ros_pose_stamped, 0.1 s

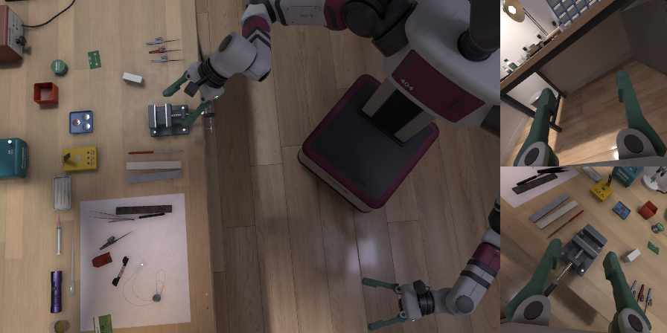R 479 -434 845, 71 -28 -64, -29 -95 9, 71. L 531 246 661, 67 -73 -9, -72 -62 -31, 100. Camera 632 -77 1822, -15 -13 -98, -65 76 0
right_pose: {position: {x: 0.4793, y: -0.4341, z: 0.8451}, orientation: {x: 0.899, y: -0.116, z: 0.409, w: 0.102}}
right_gripper: {position: 0.0714}
left_pose: {position: {x: 0.5310, y: 0.2455, z: 0.6614}, orientation: {x: 0.620, y: -0.400, z: 0.653, w: 0.171}}
left_gripper: {position: 0.1000}

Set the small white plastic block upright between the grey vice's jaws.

right_pose: {position: {x: 0.4899, y: -0.4607, z: 0.8516}, orientation: {x: 0.921, y: -0.055, z: 0.379, w: 0.072}}
left_pose: {position: {x: 0.5310, y: 0.2456, z: 0.6615}, orientation: {x: 0.621, y: -0.400, z: 0.653, w: 0.171}}
